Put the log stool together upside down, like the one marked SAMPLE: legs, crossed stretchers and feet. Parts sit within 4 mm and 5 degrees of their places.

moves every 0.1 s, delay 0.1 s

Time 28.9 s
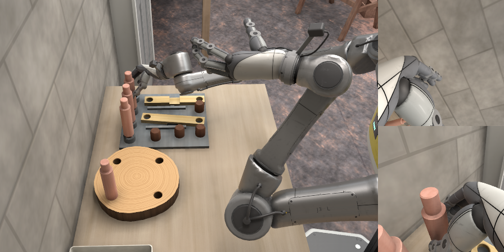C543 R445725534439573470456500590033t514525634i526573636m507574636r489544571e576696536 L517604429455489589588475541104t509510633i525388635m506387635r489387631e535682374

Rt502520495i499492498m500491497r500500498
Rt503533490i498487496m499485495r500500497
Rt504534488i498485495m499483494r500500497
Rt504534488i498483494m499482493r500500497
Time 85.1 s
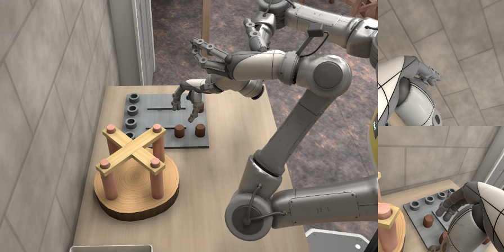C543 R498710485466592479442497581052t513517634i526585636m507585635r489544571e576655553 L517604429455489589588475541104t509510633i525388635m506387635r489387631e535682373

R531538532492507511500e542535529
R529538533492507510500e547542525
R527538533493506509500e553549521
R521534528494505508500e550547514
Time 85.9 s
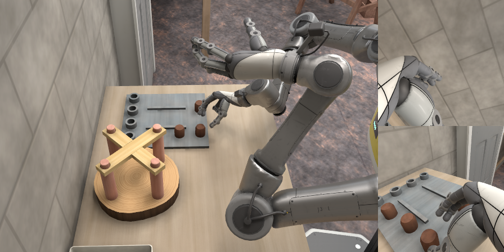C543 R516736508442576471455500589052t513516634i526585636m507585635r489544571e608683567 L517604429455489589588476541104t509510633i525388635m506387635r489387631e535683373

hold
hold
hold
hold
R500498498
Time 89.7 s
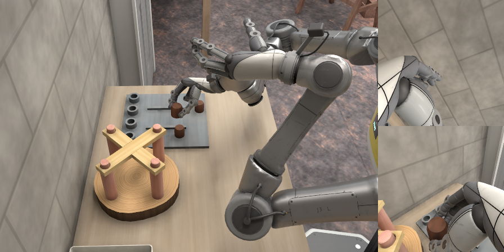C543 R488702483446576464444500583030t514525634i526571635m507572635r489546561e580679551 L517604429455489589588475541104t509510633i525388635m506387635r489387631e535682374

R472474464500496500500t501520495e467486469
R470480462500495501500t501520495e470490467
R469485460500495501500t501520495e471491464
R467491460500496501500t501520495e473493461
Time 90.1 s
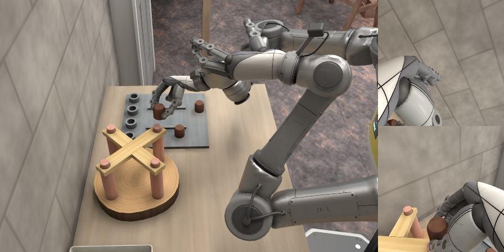C543 R476691467449576460439500579030t514525634i526571635m507572635r489546561e566672538 L517604429455489589588475541104t509510633i525388635m506387635r489387631e535682373

R466497460500496501500t501520495e475495459
R466500461500496501500t501520495e478496458
R465503462500496501500t501520495e480497456
R465506462500496501500t501520495e482497454
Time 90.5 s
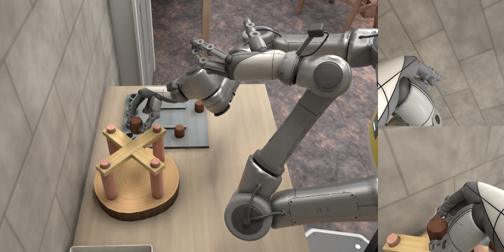C543 R461689449452576457434500575030t514525634i526571635m507572635r489546561e555669521 L517604429455489589588475541104t509510633i525388635m506387635r489387631e535682374

R466508464500497501500t501520495e484497452
R469508469500498501500t501520495
R475509476500498501500t501520495
R486510486t501520495
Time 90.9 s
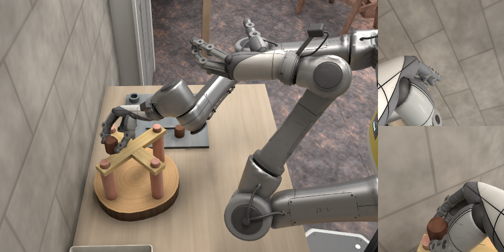C543 R445693433454577455430500571030t514525634i526571635m507572635r489546561e548667501 L516604428455489589588475541104t509510633i525388635m506387635r489387631e535682374

R495510495t501520495
R499507500t501521495
R501503502t501521495
R502500501t501521495
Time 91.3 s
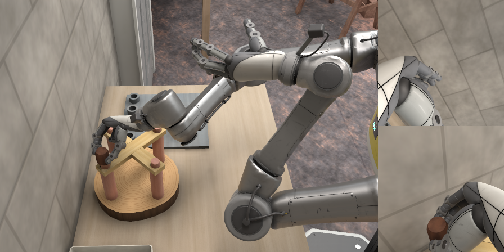C543 R441697429454577455429499570030t514525634i526571635m507572635r489546561e548668494 L517604428455489589588475541104t509510633i525388635m506387635r489387631e535682374

Rt501520495
Rt501520495
Rt501520495
R502499501t501521495
R502499502t501521495
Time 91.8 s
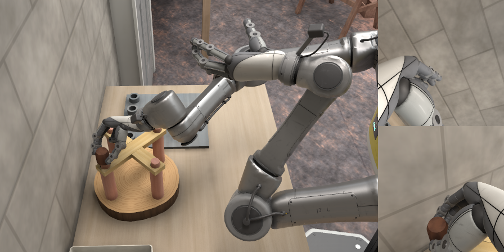C543 R441697429454576455429499570030t514525634i526571635m507572635r489546561e548669494 L517604428455489589588475541104t509510633i525388635m506387635r489387631e535682374

Rt501520495
Rt501520495
Rt501520495
Rt501520495
R501500500t501521495
R501503501500500499500t501521495
R502506501500500498500t501520495
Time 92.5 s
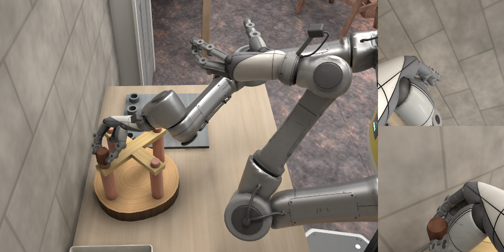C543 R441697429454576455429499571030t514525634i526571635m507572635r489546561e548669494 L517604428455489589588475541104t509510633i525388635m506387635r489387631e535682374

R502507501t500520495
R501508500t500520495
R501508500t500521495
R502507500t500521495
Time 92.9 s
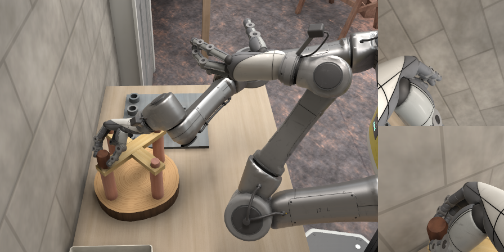C543 R441701429455577455429500570030t514525634i526571635m507572635r489546561e548670494 L517604428455489589588475541104t509510633i525388635m506387635r489387631e535682374

R502505500t500521495
R501502501t500520495
Rt500520495
Rt500520495
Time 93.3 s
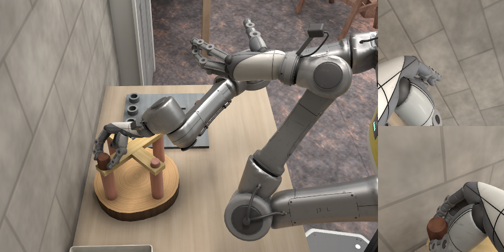C543 R441703429455577455429500571030t514525634i526571635m507572635r489546561e549672493 L517604428455489589588475541104t509510633i525388635m506387635r489387631e535682374

R501500500t500520495
Rt500521495
Rt500510498i499495499m500495499
R502499500t500499500i500499500m500499500
Ri500501500m500501500
R502499501
R504494503t500500499i500501500m500501500e499494504
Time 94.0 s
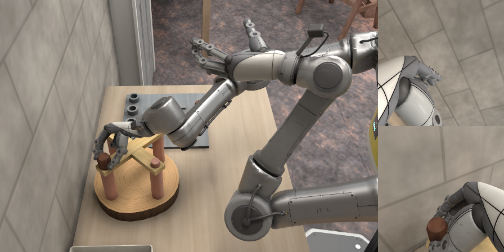C543 R441703429455577455429500571033t514523634i526572635m507573636r489546561e549672494 L517604428455489589588475541104t509510633i525388635m506387635r489387631e535682373

R508487507t500499500i500501500m500501500e500492511
R511483511t499495500i500505500m500505500
R512485515t499493501i499511500m500510500r500498505
R514487522t499493500i499511500m500510500r500497507
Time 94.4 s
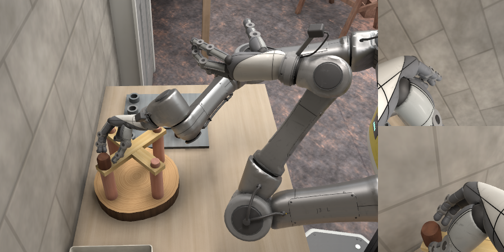C543 R444698433455577455429500571039t514521634i526575636m507576636r489546561e549670499 L517604428455489589588475541104t509510633i525388635m506387635r489387631e535682373

R519487532500501500500t499496500r500497507
R523488542500502500500t500499500r500499506e513499543
R527491547500502500500e517500547
R529494548500502500500t500501500e520502546
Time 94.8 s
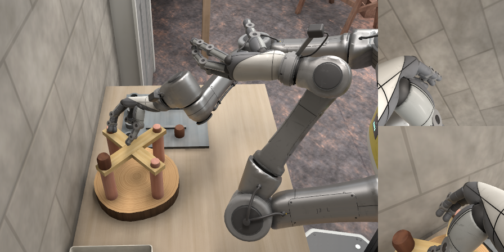C543 R452693448454577456431500572053t513516634i525585636m507585636r489543570e553669514 L517604428455489589588475541104t509510633i525388635m506387635r489387631e535682373

R529499547500502499500e523503544
R529504546500502499500e526505542
R530508546500502500500e530508541
R531511545500502500500e532507539
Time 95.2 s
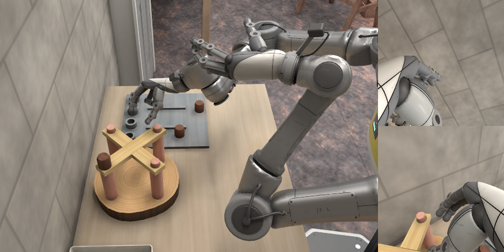C543 R465694469452577457433500574052t513516634i525585636m507585636r489543571e563671534 L517604429455489589588475541104t509510633i525388635m506387635r489387631e535682374

R531514544500503500500r500500501e534506537
R531517543e536507534
R530520542500502499500e537507531
R530521542500503499500e538506529
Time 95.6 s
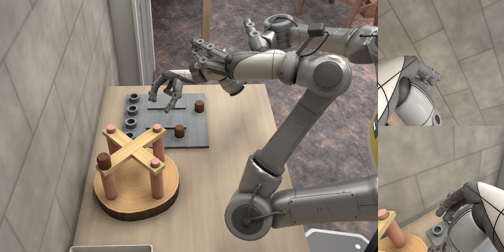C543 R478700488450576459436500577052t513516634i525585636m507585636r489543572e578674551 L517604429455489589588475541104t509510633i525388635m506387635r489387631e535682373

R530522540500503500500e539505527
R530523540500503500500e540504524
R529524539500502500500e541503522
R529524539500502500500e540501519
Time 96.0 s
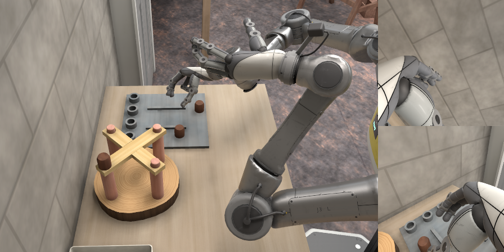C543 R491711507449576461439500579052t513516634i525585636m507585636r489543572e596676564 L517604429455489589588475541104t509510633i525388635m506387635r489387631e535682373

R529525538500503500500e540501517
R529526538500503500500e539499515
R528527538500502500500e538497513
R527526538500502500500
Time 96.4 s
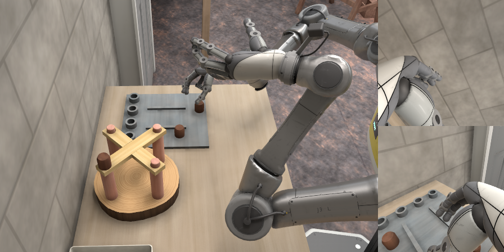C543 R503722524447576463442500582052t513516634i525585636m507585636r489543572e615676572 L517604429455489589588475541104t509510633i525388635m506387635r489387631e535683373

R527527537500502500500
R523525531500502500500
R516519523
R510512513
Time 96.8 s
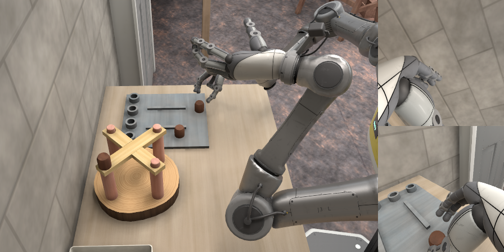C543 R513734540446576464444500583052t513516634i525585636m507585636r489543572e630675576 L517604429455489589588476541104t509510633i525388635m506387635r489387631e535683373

hold
hold
hold
R501499499
hold
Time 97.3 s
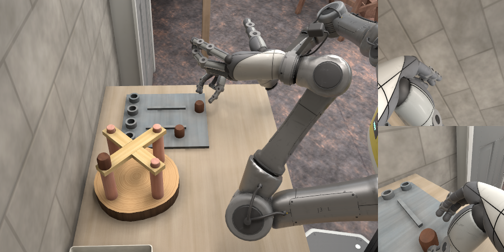C543 R515736542446576464445500583052t513516634i525585636m507585636r489543572e633675576 L517604429455489589588475541104t509510633i525388635m506387635r489387631e535683373

hold
R500499498
hold
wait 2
R498505497e494505498
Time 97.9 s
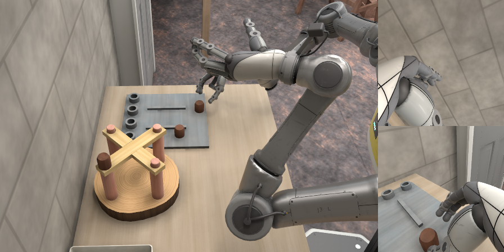C543 R514736542446576464445500583052t513516634i525585636m507585636r489543572e633676576 L517604429455489589588475541104t509510633i525388635m506387635r489387631e535683373

R494512494t500502500i500498500m500498500e491511496
R492516493t501505500i500495500m500494500
R491516493i500495500
R493515494t501505500i500495500m500494500
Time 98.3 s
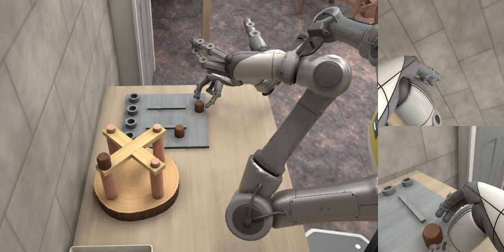C543 R512742540446576464445500583046t513519634i525582636m507581636r489543572e630680574 L517604429455489589588475541104t509510633i525388635m506387635r489387631e535683373

R495512495t501504500i500495500m500494500
R498506496t501504500i500495500m500494500
R500501498t501504500i500495500m500494500
Rt501504500i500494500m500494500
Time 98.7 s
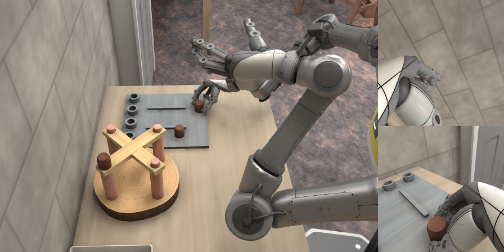C543 R509747538446576464445500583035t514524634i525576636m507574636r489543572e627685572 L517604429455489589588475541104t509510633i525388635m506387635r489387631e535683373

Rt500499500i500494500m500499499
Ri500494500
Rt501507499i500498499m499496498r500500499
Rt502516497i499496498m499492498r500500497
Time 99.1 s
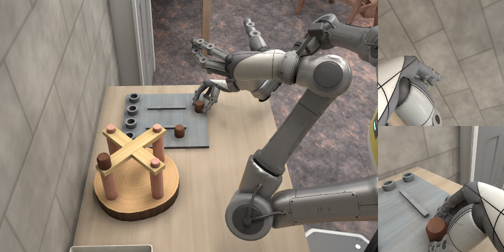C543 R509747538446576464445500583033t514522634i526570636m507573635r489543572e627686572 L517604429455489589588475541104t509510633i525388635m506387635r489387631e535683373

Rt502523494i499493497m499489497
Rt502523494i499491497r500500497
Rt502521495r500500497
R500498499t502521495m500489496r500500497
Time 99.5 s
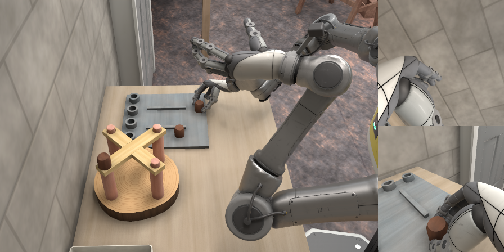C543 R509747538446576464445500583030t514525634i526571635m506571635r489543568e627686572 L517604429455489589588475541104t509510633i525388635m506387635r489387631e535683373

R500492499t502521495r500500497
R500485496t502521495r500501497
R497480487t502521495r500501497
R494476477500498500500t502521495i498491498r500501497e484493499
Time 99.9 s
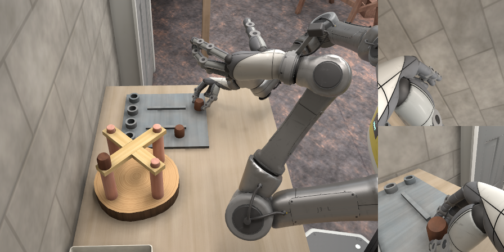C543 R509743537446576464445500583030t514525634i526571635m507571635r489544564e627684572 L517604429455489589588475541104t509510633i525388635m506387635r489387631e535683373

R491472467500497500500t502521495e479493498
R489469459500497500500t502521495r500501498e474496495
R489468456501496500500t502521495e471497493
R489468455501495500500t502521495r500501499e470498491
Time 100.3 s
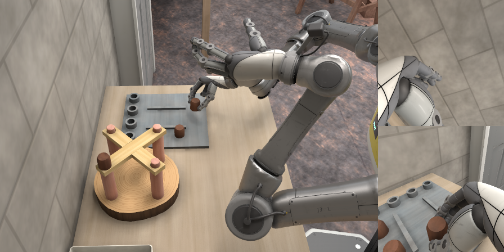C543 R505731522447576462441500581030t514525634i525571635m507571635r489545561e619681571 L517604429455489589588475541104t509510633i525388635m506387635r489387631e535683373

R489470455500495500500t501521495r500502499e468499489
R489470455500495500500t501521495e466499487
R489470454500495500500t501521495e465499485
R489471453500495500500t501521495e463498482
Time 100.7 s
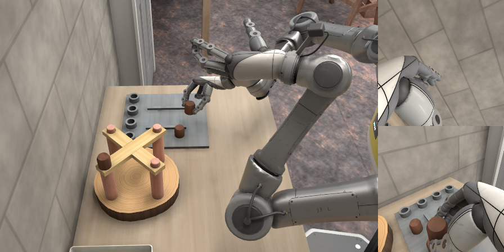C543 R500718502450576459435500576030t514525634i525571635m507571635r489547560e606681567 L517604429455489589588475541104t509510633i525388635m506387635r489387631e535683373

R489472453501495500500t501521495e462498479
R489473453501495500500t501521495e462498477
R488474452500495500500t501521495e461496474
R487476451500495500500t501521495m499488496e461496471
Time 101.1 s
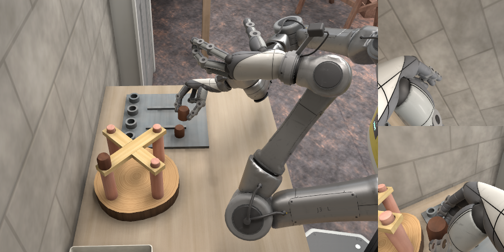C543 R495706482454577456430499572030t514525634i525571635m507571635r489547560e590680558 L517604429455489589588475541104t509510633i525388635m506387635r489387631e535682373

R487478451500495500500t501521495e462495468
R486481451500495500500t501521495e464495466
R484483450500496500500t501521495e465494463
R483485450500496500500t501521495e467494461
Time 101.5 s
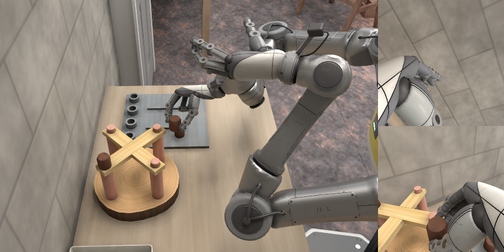C543 R487697457458577452425499566030t514525634i525571635m506571635r489547560e569677541 L517604429455489589588475541104t509510633i525388635m506387635r489387631e535682373

R482489450501496500500t501521495e470495460
R481493451500496500500t501521495e473497458
R482497457500497501500t501521495e479499462
R484501465500498501500t501521495e484499468
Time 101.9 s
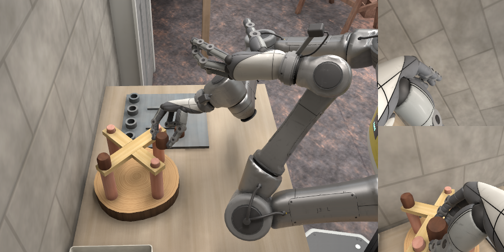C543 R480694438461578451421499562030t514525634i525571635m506571635r489547560e560675527 L517604429455489589588475541104t509510633i525388635m506387635r489387631e535682374

R490506479t501521494
R497509492500499501500t501521494
R500506500t500518496i499493498m500490496
R501502501t500515497i499494499m500492497
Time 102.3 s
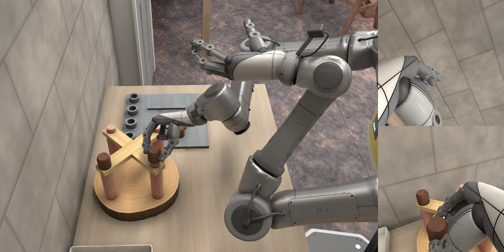C543 R476697430461578451420498560030t514525634i525571635m506571635r489547560e556675518 L517604428455489589588475541104t509510633i525388635m506387635r489387631e535682374

Rt500515497
Rt500515497
Rt500515496
R501502501501500499500t499516496
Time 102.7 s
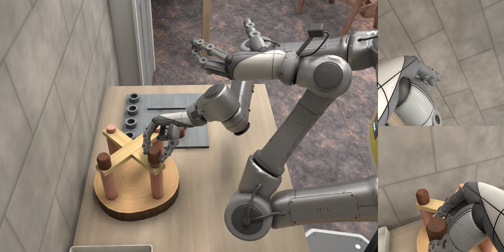C543 R476697430461578450420498560030t514525634i525571636m506571635r489547560e556676518 L517604428455489589588475541104t509510633i525388635m506387635r489387631e535682374

R501504501t499516496
R501506500501500500500t499515497
R501508500501500500500t499515497
R501508500t499515497
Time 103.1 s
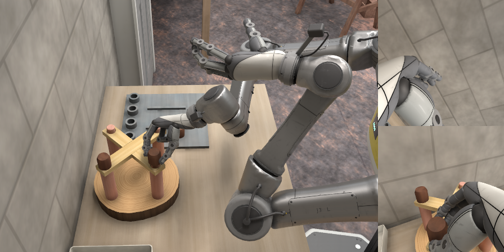C543 R476700431462579451420498560030t514525634i525571636m506571635r489547560e556677517 L517604429455489589588475541104t509510633i525388635m506387635r489387631e535682374

R502508500t499515497i500494498
R502506500t499516496
R501504500t499516496
Rt499516497
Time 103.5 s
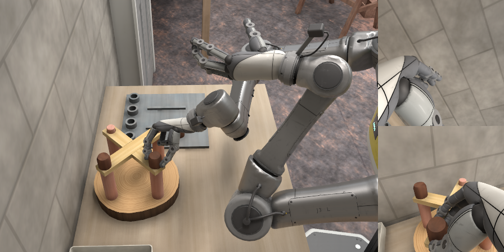C543 R476703431462579452420498560030t514524634i526571635m507571635r489547560e557679517 L517604429455489589588475541104t509510633i525388635m506387635r489387631e535682374

Rt499515497
Rt499516496m500491496
Rt499516496
Rt499512498i499495499m500493498
Rt500504500i500499500m500498500
R501499500t500499500i500501500m499500500
R502498500m500501500
R502497501t500499500i500501500
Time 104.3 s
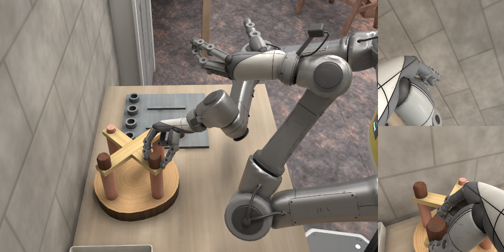C543 R476703431462579452420498560033t514523634i526572636m506572636r489547560e557679517 L517604429455489589588475541104t509510633i525388635m506387635r489387631e535682374

R505491505i500501500m500501500e500493506
R508484509t500497500i500503500m500503500
R509483513t499495500i500508500m500508500r500499503
R508486518500499500500t499492500i500511500m500511500r500497506
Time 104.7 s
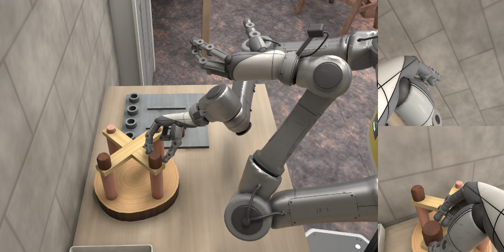C543 R479698434462579452420498560039t514520634i526576636m507576636r489547561e557676521 L517604429455489589588475541104t509510633i525388635m506387635r489387631e535682374

R506488530499498500500t499495500m500509500r500497507
R505489543499497500500t500498500r500498507e519491538
R503493551499497500500r500499505e524490542
R501496554499497500500e528494541
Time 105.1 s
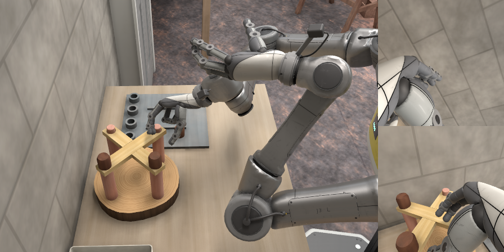C543 R480694451463578449418499557053t513516634i526585636m507585636r489543569e565673537 L517604429455489589588475541104t509510633i525388635m506387635r489387631e535682373

R499504554499496500500t500501500r500500502e531496539
R496510552499496501500e531497535
R494520549499496501500
R493527546499496500500
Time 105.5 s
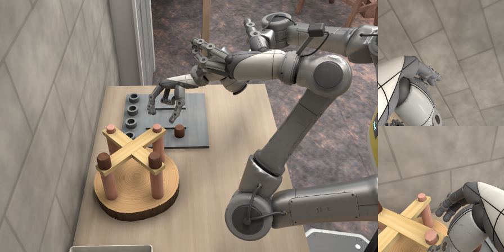C543 R479697472466577446415499553052t513516634i526585636m507585636r489543571e576671549 L517604429455489589588475541104t509510633i525388635m506387635r489387631e535682373

R492533542499496500500
R493537538499496501500
R493540535499497501500
R494542533499497500500e511512503
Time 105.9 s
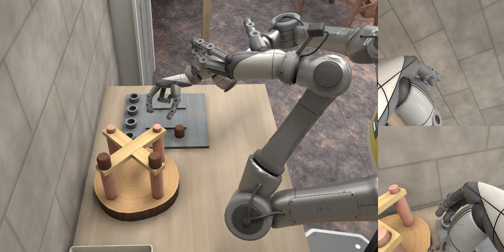C543 R475713490469576443412499547052t513517634i526585636m507585636r489543571e586676557 L517604429455489589588475541104t509510633i525388635m506387635r489387631e535682373

R494542531499497500500e508511501
R495540528499498501500e504513498
R497534520499498501500
R497523512
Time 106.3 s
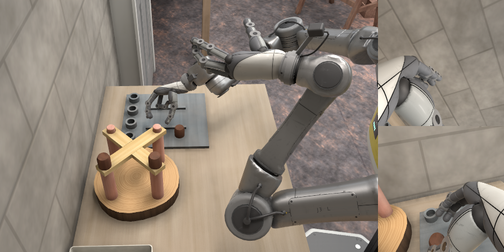C543 R472731503472575440410500543052t513517634i526585636m507585636r489543571e591681558 L517604429455489589588475541104t509510633i525388635m506387635r489387631e535682373

R499512505
hold
hold
hold
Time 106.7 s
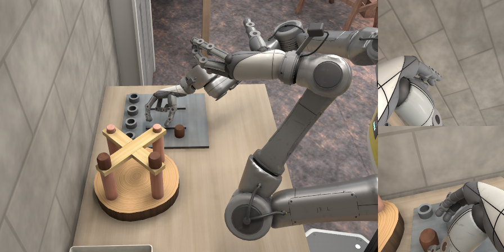C543 R471736506472575440409500542052t513517634i526585636m507585636r489543571e591684557 L517604429455489589588475541104t509510633i525388635m506387635r489387631e535682373

R499505495
R497512491t500502500i500498500m500498500
R497516489t501506500i500495500m500494500
R497517489i500495500
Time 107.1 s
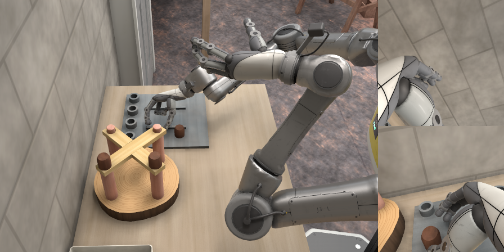C543 R470740503472575440409500542050t513517634i526584636m507584636r489543571e590686556 L517604429455489589588475541104t509510633i525388635m506387635r489387631e535682373

R497516490t501505500i500494500m500494500
R497512492t501505500i500494500m500494500
R499505495i500494500m500494500
Rt501505500i500494500m500494500
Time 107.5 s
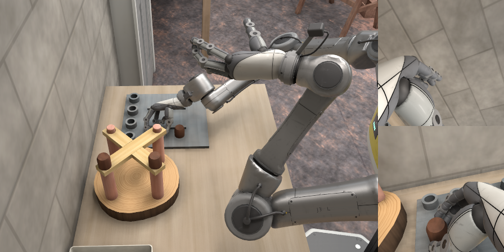C543 R469746500472575440409500542035t514524634i526576636m507576636r489543571e588692551 L517604429455489589588475541104t509510633i525388635m506387635r489387631e535682373

R501499499t500501500i500494500m500494500
Ri499499499m500498499
Rt501510498i499497499m500496498r500500499
Rt502519496i499494498m500494497r500500497
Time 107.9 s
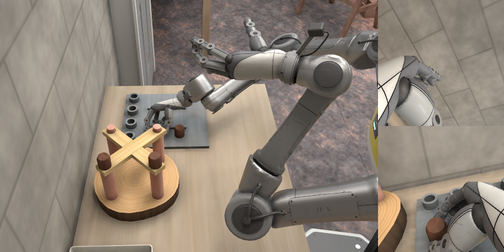C543 R469746500472575440409500542032t514523635i526572635m507572636r489543571e588693551 L517604429455489589588475541104t509510633i525388635m506387635r489387631e535682373

Rt502523494i499491498m500491497
Rt502521494i499490497m499490496r500500497
Rt502521494i498489497m499489496r500500497
Rt502520494r500500497
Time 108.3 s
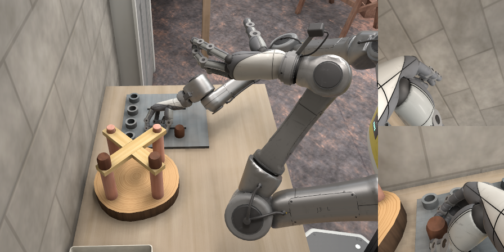C543 R469747500472575440409500542029t515527634i526573635m507573635r489543568e588693551 L517604429455489589588475541104t509510633i525388635m506387635r489387631e535682373

R501497499t502521494r500500497
R501487498t501521494r500501497
R500475497500502500500t501521494r500501497
R498462492501505500500t501521494r500501497e493483504
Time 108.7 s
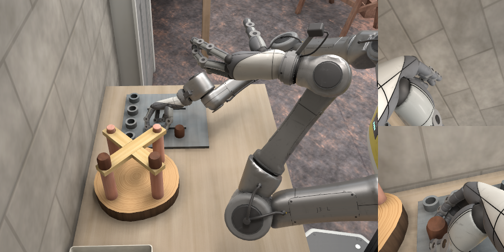C543 R469743500471575440410500543029t515527634i525573635m506572635r489544564e588692551 L517604429455489589588475541104t509510633i525388635m506387635r489387631e535682373

R494453486501507500500t501521494e488482500
R489450480500508500500t501521494r500501498
R485451475500509500500t501521494
R481451476501509500500t501521494r500502499
